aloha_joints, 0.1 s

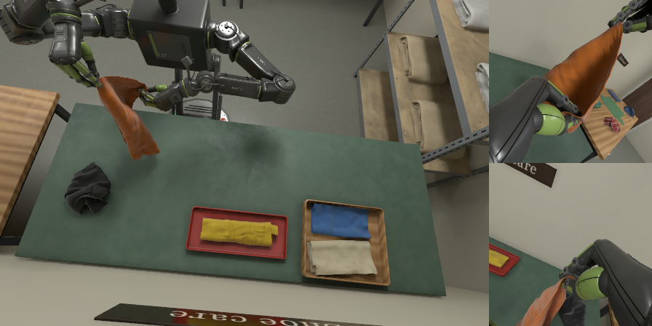R joints 121 34 -63 101 76 -96 70, 462 -87 457, 32 25 -91, 94 -2 33, 0, tips 15 41 124, 25 49 125, 6 44 125, -10 43 56, -22 42 51. L joints 85 52 -72 134 59 -27 119, 368 -36 300, -23 -95 -22, -97 23 -2, 0, tips 13 -42 125, 24 -47 125, 6 -50 126, -10 -43 56, -22 -42 51. Torso joints 378. Base. Camera 840 306 1005, -34 5 -94, -9 99 8
[1.482, 0.909, -1.261, 2.337, 1.036, -0.468, 2.079, 0.00, 0.013, -0.042, 0.125, 0.024, -0.047, 0.125, 0.006, -0.050, 0.126, -0.010, -0.043, 0.056, -0.022, -0.042, 0.051, 2.113, 0.592, -1.093, 1.761, 1.325, -1.673, 1.220, 0.00, 0.015, 0.041, 0.124, 0.025, 0.049, 0.125, 0.006, 0.044, 0.125, -0.010, 0.043, 0.056, -0.022, 0.042, 0.051, 0.378, 0.000, 0.000, 0.000]

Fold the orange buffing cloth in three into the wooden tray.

[1.635, 0.997, -1.334, 2.334, 1.227, -0.491, 1.922, 0.00, 0.021, -0.083, 0.101, 0.017, -0.029, 0.116, 0.004, -0.030, 0.113, -0.010, -0.044, 0.056, -0.021, -0.041, 0.052, 2.115, 0.594, -1.106, 1.764, 1.329, -1.649, 1.226, 0.00, 0.021, 0.080, 0.101, 0.018, 0.030, 0.115, 0.003, 0.028, 0.113, -0.010, 0.043, 0.056, -0.021, 0.041, 0.051, 0.379, 0.000, 0.000, 0.000]
